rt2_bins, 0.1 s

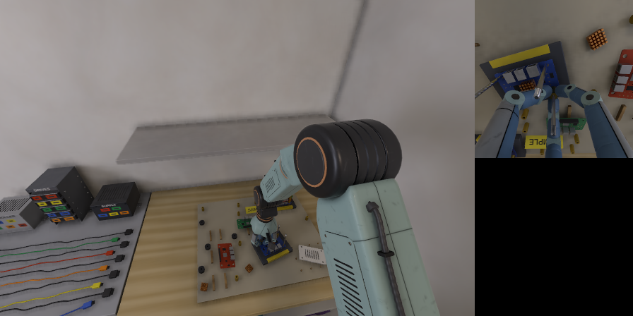R 454 32 55, 1 0 -100, 51 86 1, 8, tips 0 -12 146, 10 6 146, -11 6 147. Base. Camera 56 195 734, 81 -14 -56, -17 -99 0

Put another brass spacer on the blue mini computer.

0 128 128 128 128 128 128 236 128 127 128 130 130 128 125 129 128 128 128 128
